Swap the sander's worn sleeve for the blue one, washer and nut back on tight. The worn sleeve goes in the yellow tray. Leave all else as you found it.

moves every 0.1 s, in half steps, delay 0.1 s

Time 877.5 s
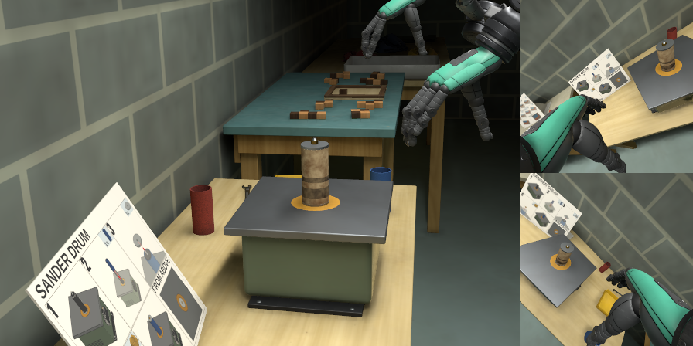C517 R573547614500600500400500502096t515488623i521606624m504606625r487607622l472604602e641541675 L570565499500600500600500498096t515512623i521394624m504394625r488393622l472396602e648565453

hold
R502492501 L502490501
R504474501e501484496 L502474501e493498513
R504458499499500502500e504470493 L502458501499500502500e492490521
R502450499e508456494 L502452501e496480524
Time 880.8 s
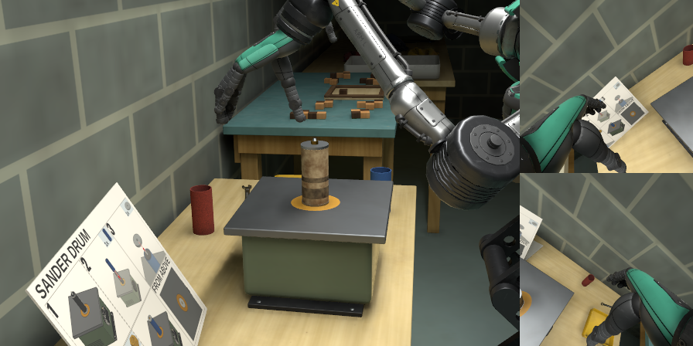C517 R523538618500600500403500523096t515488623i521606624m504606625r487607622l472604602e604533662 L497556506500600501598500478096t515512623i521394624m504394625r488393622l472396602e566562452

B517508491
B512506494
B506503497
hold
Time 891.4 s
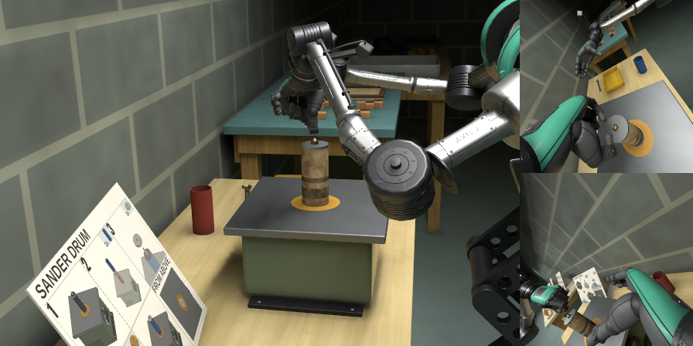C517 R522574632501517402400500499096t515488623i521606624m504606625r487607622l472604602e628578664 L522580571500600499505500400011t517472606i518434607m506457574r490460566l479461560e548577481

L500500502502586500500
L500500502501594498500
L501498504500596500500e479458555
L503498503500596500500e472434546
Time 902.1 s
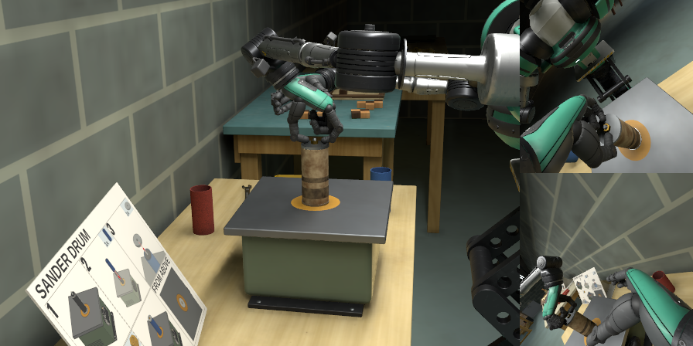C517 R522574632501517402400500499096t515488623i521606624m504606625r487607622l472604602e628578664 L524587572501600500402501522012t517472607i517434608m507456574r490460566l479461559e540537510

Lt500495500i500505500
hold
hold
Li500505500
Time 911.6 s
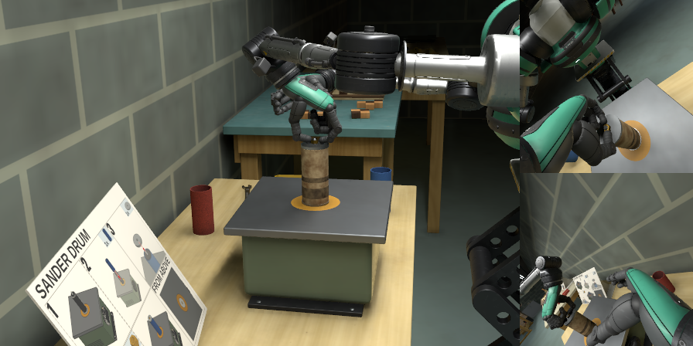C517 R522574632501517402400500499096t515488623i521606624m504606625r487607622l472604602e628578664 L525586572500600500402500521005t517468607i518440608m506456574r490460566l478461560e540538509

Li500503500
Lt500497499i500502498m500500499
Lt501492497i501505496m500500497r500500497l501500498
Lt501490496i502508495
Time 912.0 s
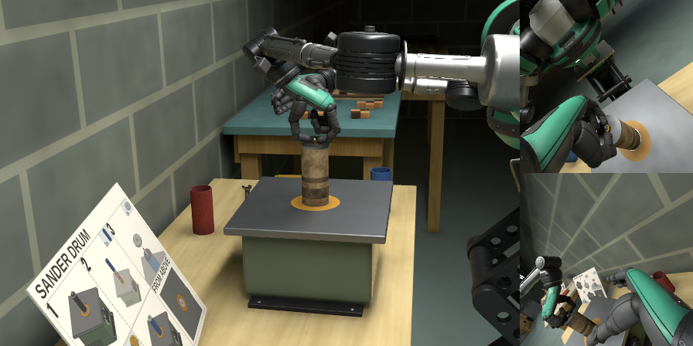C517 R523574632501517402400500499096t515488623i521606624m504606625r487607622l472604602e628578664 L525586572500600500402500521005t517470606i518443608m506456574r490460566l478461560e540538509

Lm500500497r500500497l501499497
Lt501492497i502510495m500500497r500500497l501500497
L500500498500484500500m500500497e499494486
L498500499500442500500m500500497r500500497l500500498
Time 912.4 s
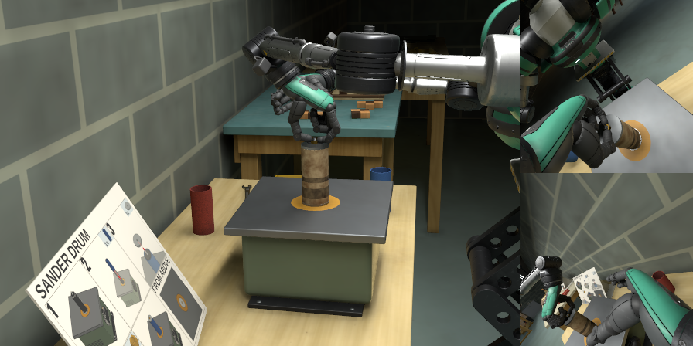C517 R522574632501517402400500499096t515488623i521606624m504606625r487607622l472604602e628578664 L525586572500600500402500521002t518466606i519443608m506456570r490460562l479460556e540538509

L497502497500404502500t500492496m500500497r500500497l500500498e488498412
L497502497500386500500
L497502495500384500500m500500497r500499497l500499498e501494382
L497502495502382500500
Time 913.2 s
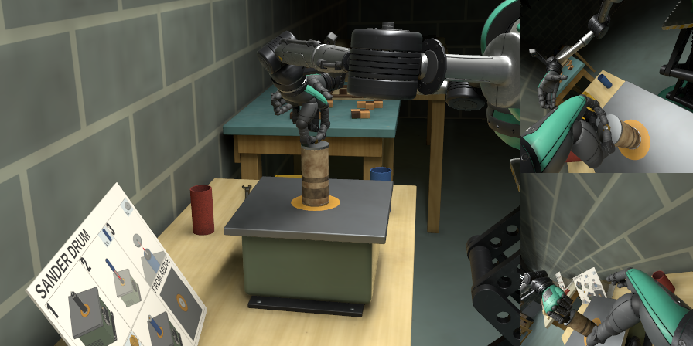C517 R522574632501517402400500499096t515488623i521606624m504606625r487607622l472604602e628578663 L523586572500600499467499406001t517465605i520443608m506456563r490459557l478459552e543531471

L500500494502408501500
L502500493502414501500t503492497r500498499
L502500493500416500500e527418510
L502502493500418500500e517442518
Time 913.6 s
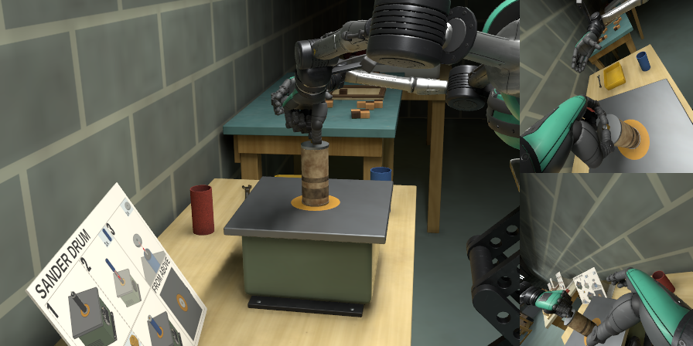C517 R523574632501517402400500499096t515488623i521606624m504606625r487607622l472604602e628578663 L523586571500600500522500402001t517465605i520443608m506455562r490458556l478459551e547519468

L504502493498414500500e499486521
L504502493499406502500e486508528
L505502495499398502500
L505502495500390502500
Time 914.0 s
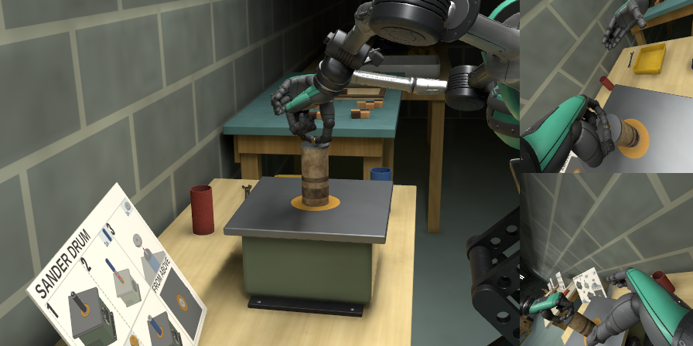C517 R522574632501517402400500499096t515488623i521606624m504606625r487607622l472604602e628578663 L523586571501600499573499432001t518464605i520442608m506455562r490457556l478458551e548513472

L505500497499384502500e489480597
L505500497499382502500e495482611
L504500499497382503500
L504500499497384503500e500508607
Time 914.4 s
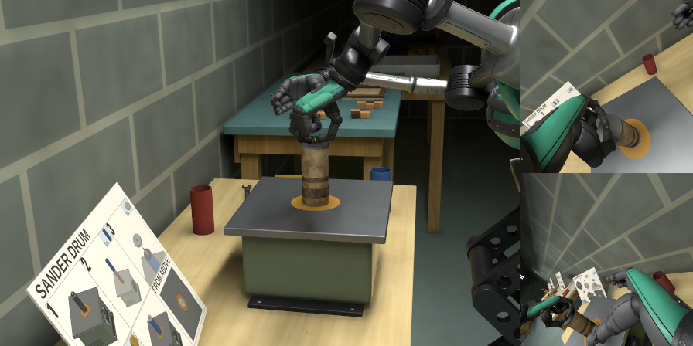C517 R522574632501517402400500499096t515488623i521606624m504606625r487607622l472604602e628578663 L524586570501600501600499503001t519465606i520442608m506455562r490457556l478458551e546510489

L504500499498384500500e506510599
L504500501498384500500e510514588
L502500501499384502500
L502500501499386502500e506530566
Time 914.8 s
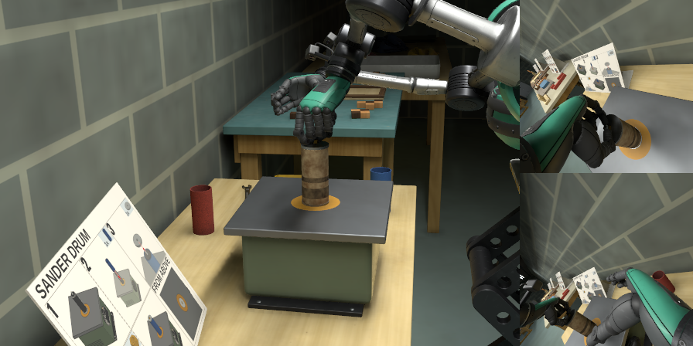C517 R522574632501517402400500499096t515488623i521606624m504606625r487607622l472604602e628578663 L525586571501600500567499575002t518466606i520443608m506455562r490457556l478458551e547512509

L500500502500396500500
L500500502500418500500e504520534
L502502500498436500500e530476544
L502502500498444500500e557442564
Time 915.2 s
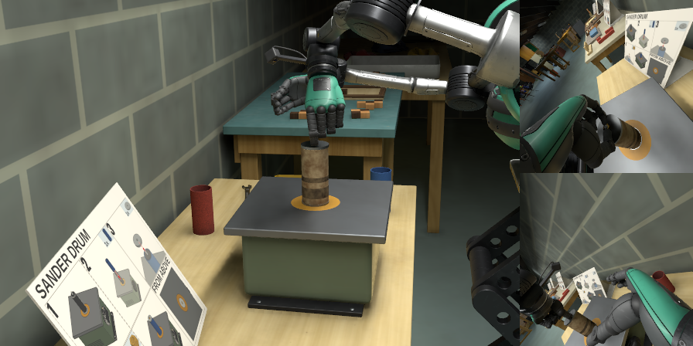C517 R522574632501517402400500499096t515488623i521606624m504606625r487607622l472604602e628578664 L525586571500600500501500600002t518466606i520443608m506455562r490457556l478458551e548518519

L498498500500452500500t501492497i501510494e561448561
L498498500502472501500
hold
hold
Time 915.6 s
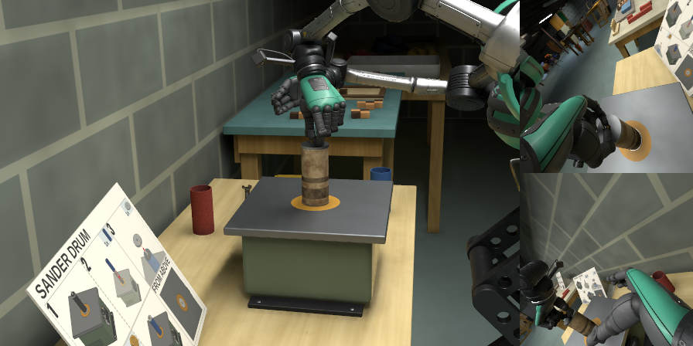C517 R523574632501517402400500499096t515488623i521606624m504606625r487607622l472604602e628578663 L525586572500600500470500595002t518466606i519444608m506455562r490457556l478458551e557509530

hold
Lt501493497i501509495
Lt501497499i501504498
Lt500501500i501500500
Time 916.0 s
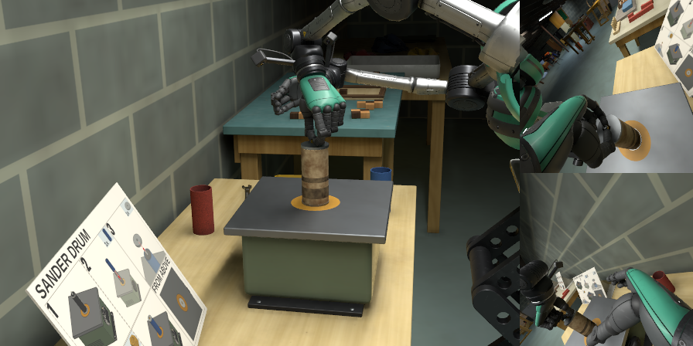C517 R522574632501517402400500499096t515488623i521606624m504606625r487607622l472604602e628578663 L525586571500600500470500595002t518466606i518444608m506455562r490457556l478458551e557509529

Li500499500
Lt500502500i500498500
Lt500503500i500498499
Lt500505500i500495500m500500501
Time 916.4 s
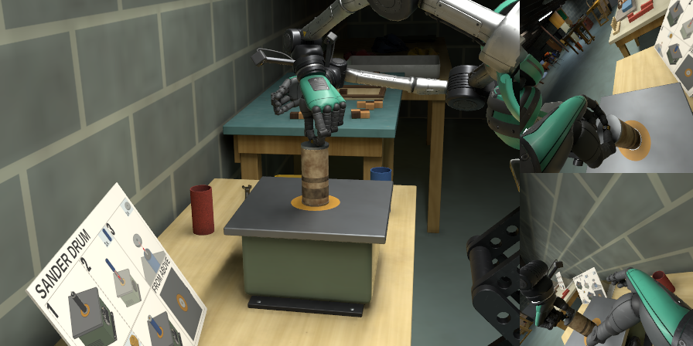C517 R522574632501517402400500499096t515488623i521606624m504606625r487607622l472604602e628578664 L525586572500600500470500595005t518468606i519441608m506455562r490457556l478458551e557509529

Lt500506501i499493500m500501505r500501502l500501504
L500498500t500502500m500502507r500502506l500501503
Lm500502508r500502504l501502506
L500498500500502500500m500500506r500502506l501501504
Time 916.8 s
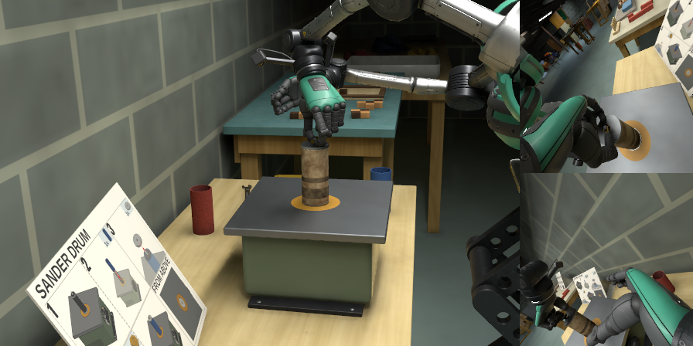C517 R522574632501517402400500499096t515488623i521606624m504606625r487607622l472604602e628578664 L525586572500600500470500595012t518473607i518435608m506457568r490458559l478460554e557509529

L501500498500536498500m500499505r500501505l500500503e492496485
L501500496500578498500l500500502e479494458
L501500496500608498500e463504433
L499500496502614500500r500500502e467498424
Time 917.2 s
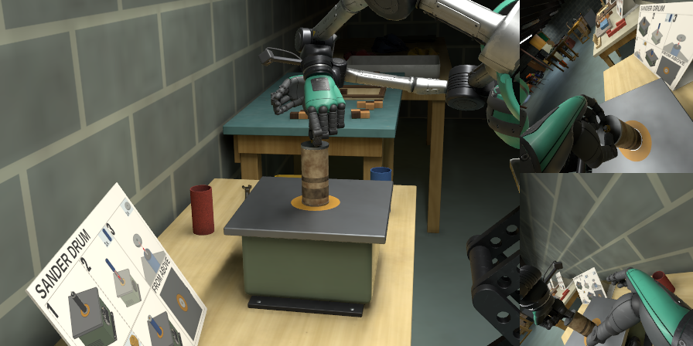C517 R522574632501517402400500499096t515488623i521606624m504606625r487607622l472604602e628578663 L525586571501600500504500600012t518472606i518434608m506456574r490460565l478460558e555508526

L498498499502616501500r500500501l501500501
L500498498502616501500
L501500498500616500500e485488413
L499500496500614500500
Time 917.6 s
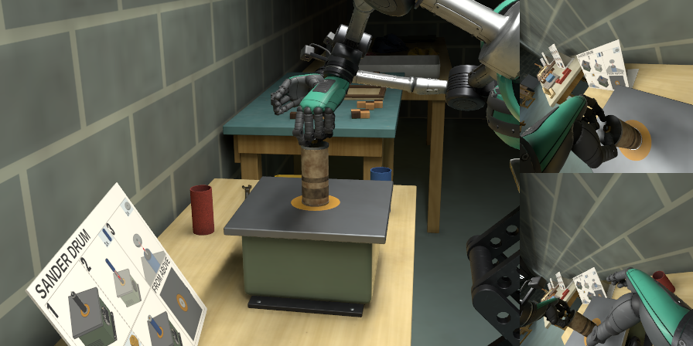C517 R522574632501517402400500499096t515488623i521606624m504606625r487607622l472604602e628578663 L524586571500600500575500566012t518472606i518434608m506456574r490460566l479461559e551505512

L497500497502614500500
L497500497502614500500
L498500499501616498500e501512390
L498500500501616498500
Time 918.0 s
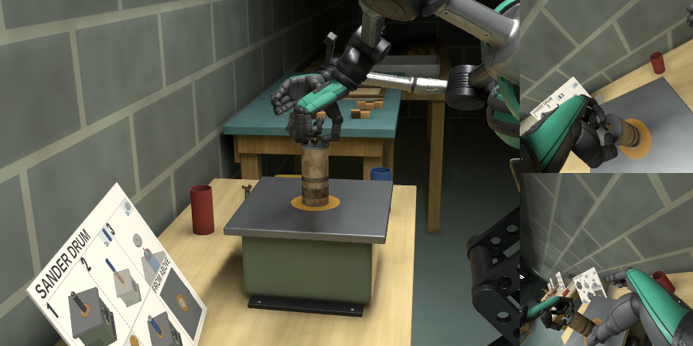C517 R522574632501517402400500499096t515488623i521606624m504606625r487607622l472604602e628578663 L524586570500600500600500492012t518472606i518434608m506456574r490460566l479460559e548506491

L498500500502610500500e505530406
L498502499502602500500
L496500499502592500500
L494500501503584497500
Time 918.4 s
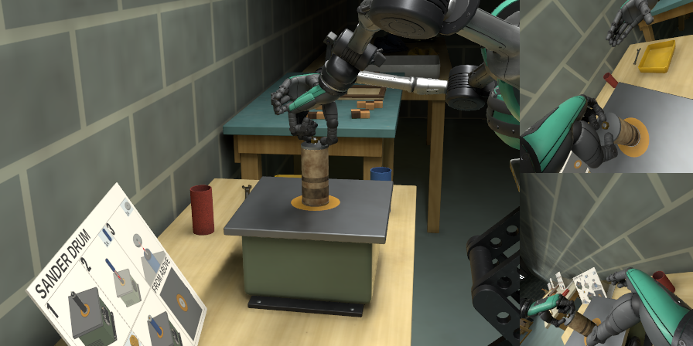C517 R522573632501518402400500499096t515488623i521606624m504606625r487607622l472604602e628578663 L524586570499600499567500426012t518472606i518434608m506456574r490460566l479460559e549511473

L497500503501578498500e493536479
L497502503501578498500
L497500503501582498500e481556499
L498502500501584498500
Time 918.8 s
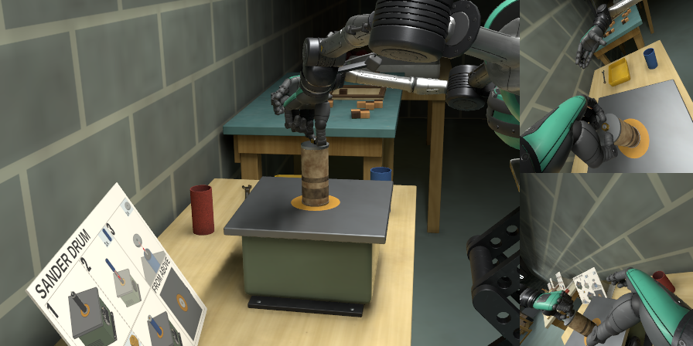C517 R522574632501518402400500499096t515488623i521606624m504606625r487607622l472604602e628578663 L523586571499600499518499402012t518472606i518434608m506456574r490460566l479460559e547519467

L499500502501594498500
L500502502500606498500
L501500504501614498500e471544581
L501498504501616498500
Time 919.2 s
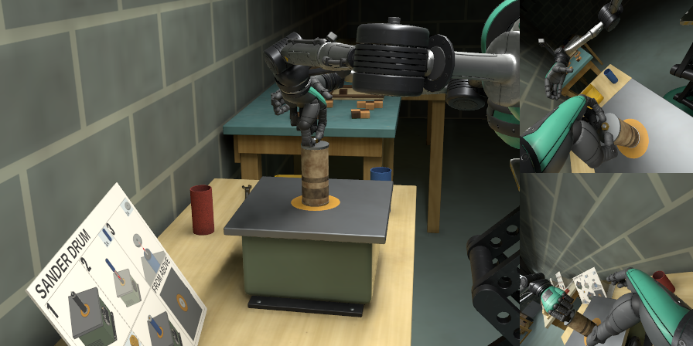C517 R522574632501518402400500499096t515488623i521606624m504606625r487607622l472604602e628578663 L523586571500600500452499412012t518472606i518434608m506456574r490460566l479460559e542532473

L503498503500618500500
L505500503498618500500e491510622
L504500501498616500500
L502498501498614500500e510494613
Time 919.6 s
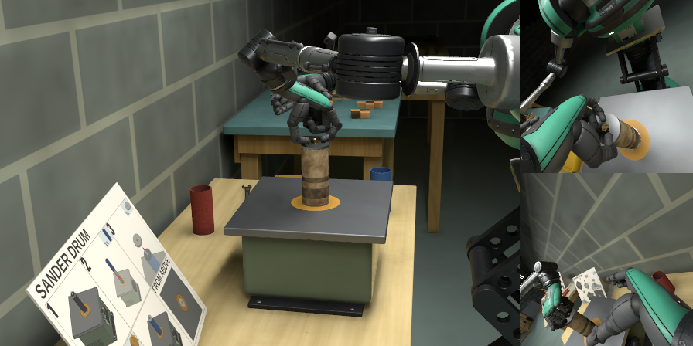C517 R522574632501518402400500499096t515488623i521606624m504606625r487607622l472604602e628578663 L524586572500600501403500474012t518472606i518434608m506456574r490460566l479460559e539537494

L502500500498584500500
L500498500496542501500
hold
hold
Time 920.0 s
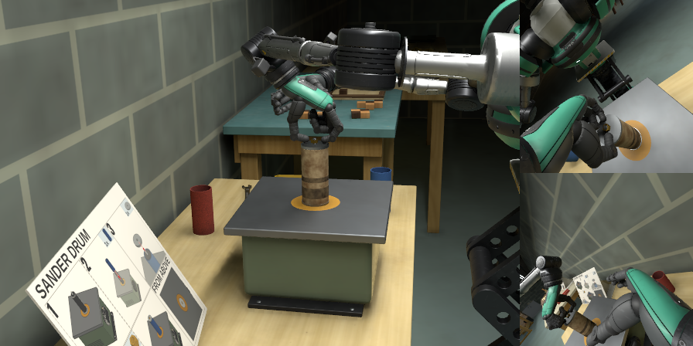C517 R522574632501517402400500499096t515488623i521606624m504606625r487607622l472604602e628578664 L524586572501600500402501521012t518472606i518434608m506456574r490460566l479460559e540536509

hold
Lt500496500i500504500
Lt499495500i500505500
Li500505500
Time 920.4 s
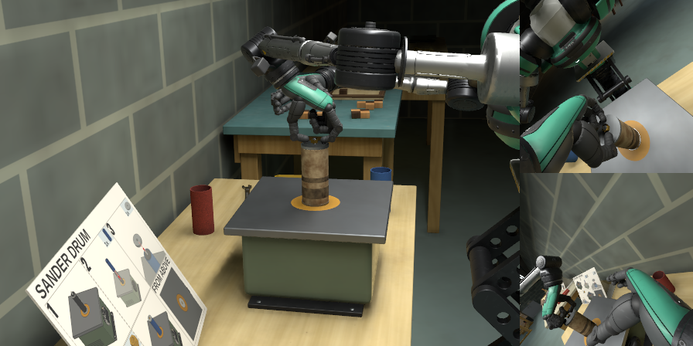C517 R522574632501517402400500499096t515488623i521606624m504606625r487607622l472604602e628578664 L524586572500600500402500521010t518471606i518436608m506456574r490460566l479460559e540536509

Lt500497500i501505500
Li500505500
Li500505500
Lt500502499i500501499
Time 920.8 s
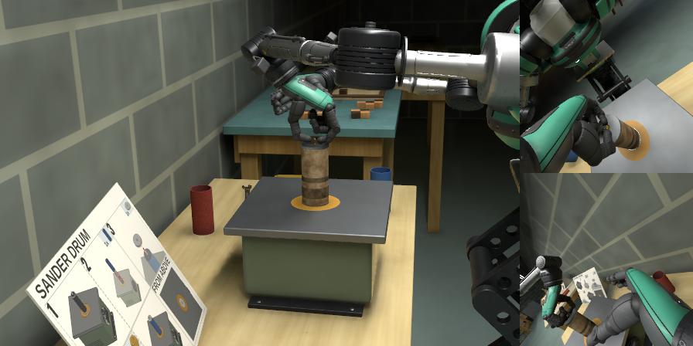C517 R522574632501518402400500499096t515488623i521606624m504606625r487607622l472604602e628578664 L524586572500600500402500521003t518467607i518441609m506456574r490460566l479460559e540536510

Lt500498498i501504497m500500499r500500499l500500499
Lt501494496i502507495m500500497r500500497l500500497
Lt501492496i502509495
L500500500500486500500m500500497r500500497
L498500499500448500500t500492497i501510495m500500497r500500497l501499498
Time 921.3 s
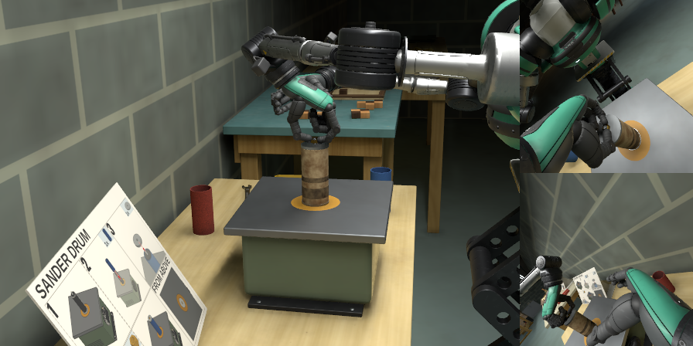C517 R523574632501517402400500499096t515488623i521606624m504606625r487607622l472604602e628578664 L524586572500600500402500521002t518466605i519442608m506456571r490460563l479460557e540536510

L498500499500408502500m500500497l501499498e488500419
L498500499500388502500m500500497r500500497l501499498
L495500497500382500500m500500497r500500497l500500498e500490385
L495502497502382500500
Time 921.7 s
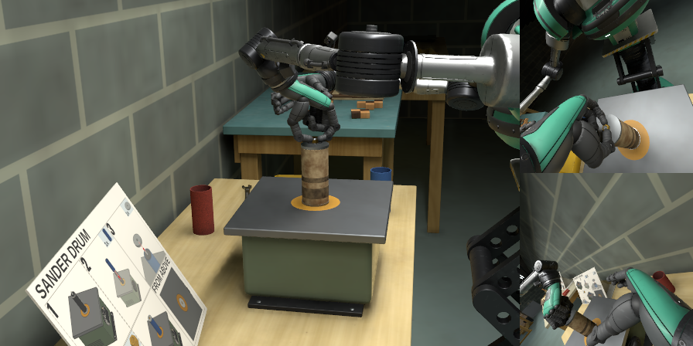C517 R523573632501518402400500499096t515488623i521606624m504606625r487607622l472604602e628578663 L524586572499600499408499460002t517466606i518442608m506456568r490460560l479459554e539536496

L497502497500382500500m500500497r500499497l500500498e519476388
L497502495500384500500
L497502495502388500500e530448422
L499502494502398501500m500499498r499499499l500499499
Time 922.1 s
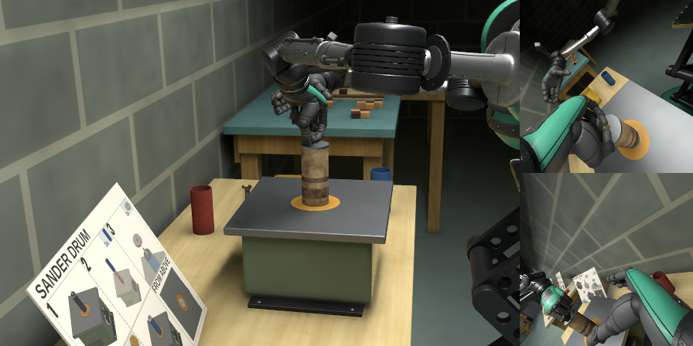C517 R523574632501517402400500499096t515488623i521606624m504606625r487607622l472604602e628578664 L523586572500600499465499406002t517466606i518442608m506456565r490459557l479459552e541532475

L499502494500406502500e532420471
L498502492500414500500
L500502492500418500500r500498499e533408515
L500502492500420500500e524428523
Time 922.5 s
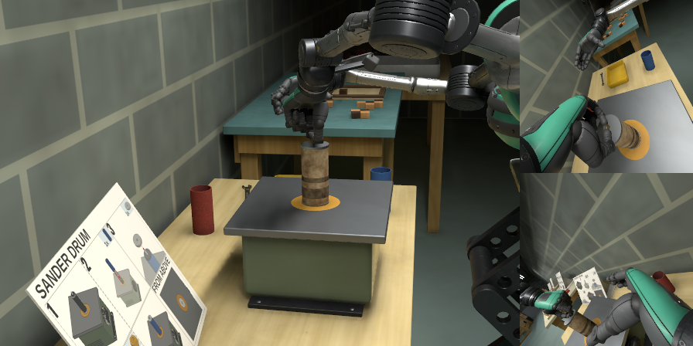C517 R523574632501517402400500499096t515488623i521606624m504606625r487607622l472604602e628578664 L523586571500600500534500406002t518465606i518442608m506455563r490458556l478458551e549513469

L502504491498418500500e507470521
L500502494498412500500e490502525
L500502494499404502500
L500500494499394502500
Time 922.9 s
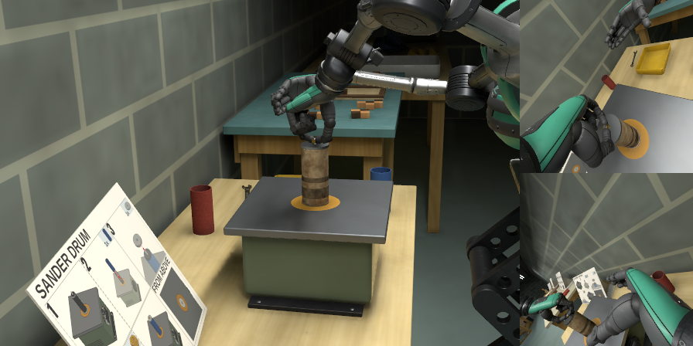C517 R522574632501517402400500499096t515488623i521606624m504606625r487607622l472604602e628579663 L524586571501600500576499435001t517465605i518442608m506455563r490457556l478458551e549510473

L502500493499386502500e495474596
L503500495497382503500
L503500495497384503500e501488611
L503500497499384502500
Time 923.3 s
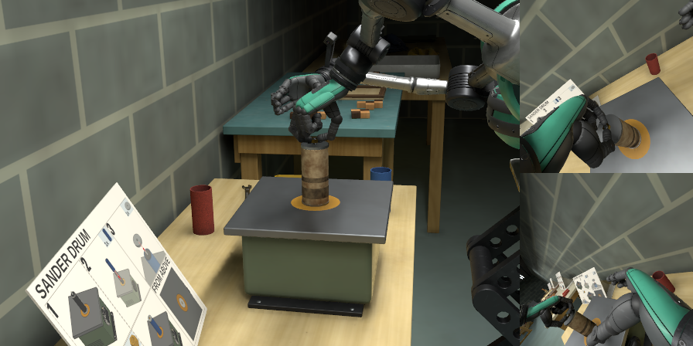C517 R522574632501517402400500499096t515488623i521606624m504606625r487607622l472604602e628578663 L524586571501600500600499507001t518465605i518442608m506455563r490457556l478458551e548506489

L503500497499384502500e502516598
L502498500498384500500
L502498500498384500500e503532578
L502498501500384500500
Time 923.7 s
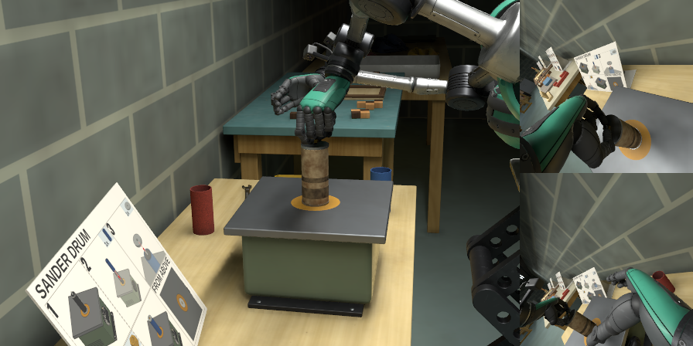C517 R522574632501517402400500499096t515488623i521606624m504606625r487607622l472604602e628578663 L525586571500600500556500583002t517465606i518443608m506455563r490457556l478458551e548511513

L500498502500390502500
L500500502498406500500
L502502500498420500500e530484552
L502500500498430500500e565442570
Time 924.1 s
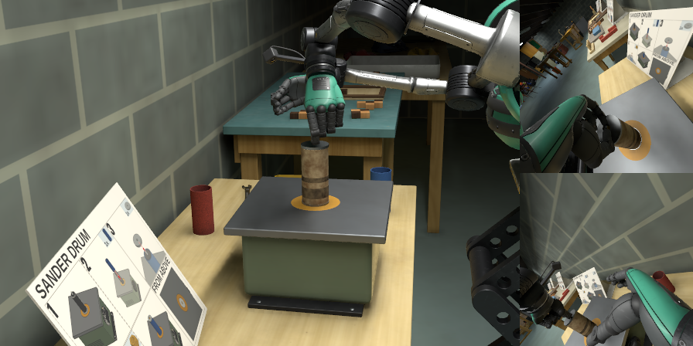C517 R522574632501518402400500499096t515488623i521606624m504606625r487607622l472604602e628578663 L525586571501600499497501600001t517465605i518443608m506455563r490457556l478458551e548517520

L498496500500452502500e558448558
L498496500502478501500
hold
hold
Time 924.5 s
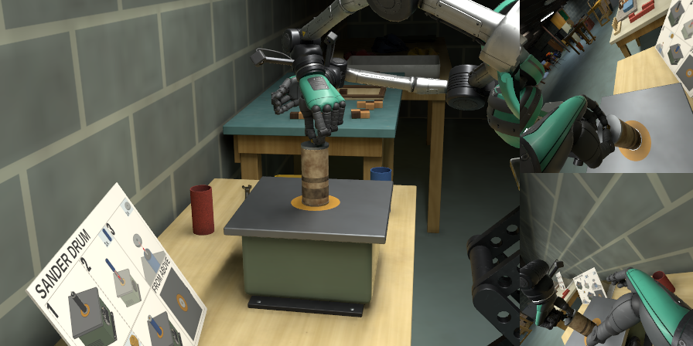C517 R523573632501517402400500499096t515488623i521606624m504606625r487607622l472604602e628578663 L525586572500600500469500595002t517465606i518443608m506455563r490457556l478458551e557509530

hold
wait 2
L500498498
hold
hold
